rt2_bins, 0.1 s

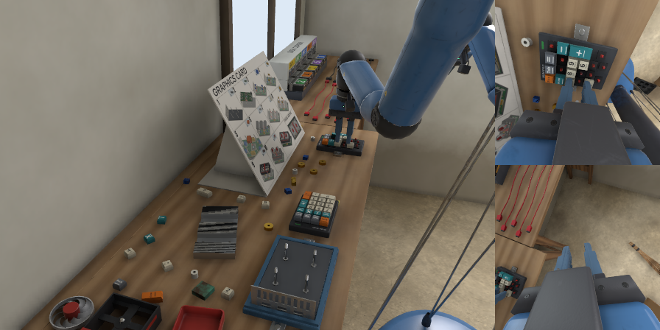R 410 -398 191, 50 -27 -82, -48 -88 0, 28. L 479 -53 48, 0 0 -100, -85 -53 0, 21. Base. Camera -239 895 564, 69 -55 -47, -63 -78 0

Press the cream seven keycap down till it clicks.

0 128 128 128 128 128 128 180 121 138 134 128 128 135 179 129 128 128
